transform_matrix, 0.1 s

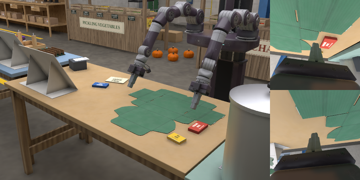R 677 -224 78, 54 -3 -84, 2 100 -3, 0. L 676 214 74, 54 2 -84, -1 100 1, 0. Base. Camera 1809 872 662, -68 -64 -36, -68 73 0
right matrix: -0.840 0.017 0.543 0.677 -0.002 0.999 -0.033 -0.224 -0.543 -0.029 -0.839 0.078; gripper: 0.000
left matrix: -0.842 -0.011 0.540 0.676 -0.002 1.000 0.017 0.214 -0.540 0.013 -0.841 0.074; gripper: 0.000
base: 0.000 0.000 0.000

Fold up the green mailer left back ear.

right matrix: -0.840 0.017 0.543 0.677 -0.001 0.999 -0.033 -0.224 -0.543 -0.029 -0.839 0.078
left matrix: -0.842 -0.011 0.539 0.676 -0.001 1.000 0.019 0.214 -0.539 0.015 -0.842 0.074
base: 0.000 0.033 -0.016
